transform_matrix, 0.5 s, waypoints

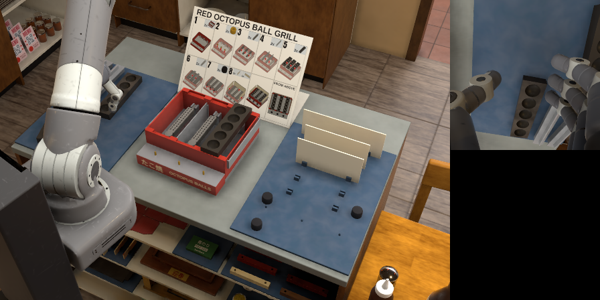R 441 403 957, 0 0 -100, -42 91 0, 68, tips 0 -47 175, 30 44 178, 0 44 178, -30 44 178. Base. Camera -349 -769 2146, 53 45 -72, 63 -77 -1
matrix: -0.909 -0.416 0.002 0.441 -0.416 0.909 0.000 0.403 -0.002 -0.001 -1.000 0.957; gripper: 0.068; thumb: 0.000 -0.047 0.175; index: 0.030 0.044 0.178; middle: 0.000 0.044 0.178; ring: -0.030 0.044 0.178
base: 0.000 0.000 0.000

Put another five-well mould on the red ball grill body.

matrix: -0.862 -0.507 -0.003 0.372 -0.507 0.862 0.004 0.551 0.001 0.006 -1.000 0.912; index: 0.030 0.045 0.178; middle: 0.000 0.045 0.178
